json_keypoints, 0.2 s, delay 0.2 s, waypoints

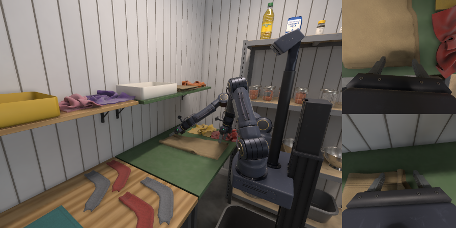R 723 -71 37, 77 0 -64, 0 -100 0, 80. L 315 -139 63, 19 0 -98, -12 -99 -2, 75. Base. Camera -29 1035 585, 56 -79 -27, -82 -58 1
{"right": {"points": [630.8, -70.5, 114.3, 722.7, -20.8, 37.0, 722.5, -120.8, 37.1]}, "left": {"points": [292.6, -138.9, 180.7, 309.5, -186.3, 61.9, 320.7, -92.2, 63.7]}, "base": [0.0, 0.0, 0.000]}

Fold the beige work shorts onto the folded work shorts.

{"right": {"points": [635.4, -94.2, 107.4, 727.2, -44.6, 29.9, 727.0, -144.6, 30.2]}, "left": {"points": [324.4, -93.6, 201.7, 325.5, -131.6, 80.9, 356.1, -56.8, 84.7]}, "base": [0.3, 0.0, 0.000]}
